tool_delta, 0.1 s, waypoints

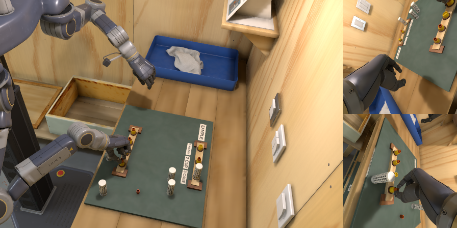R -99 931 670, 31 93 -20, 56 0 83, 1, tips 16 35 124, 16 58 126, 6 44 68, -10 42 60, -21 40 55. L -30 831 993, 22 95 24, -73 0 68, 11, tips 15 -29 124, 15 -65 125, 7 -43 74, -9 -40 66, -22 -39 60. Base. Camera 996, 7 71 70, 100 -10 0

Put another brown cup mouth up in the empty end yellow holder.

R501500501501500501499t501504499i500497499m500500501r500499501l500500501 L499500500500500500500t500500500i499501500m500500500l500499499 B500500500
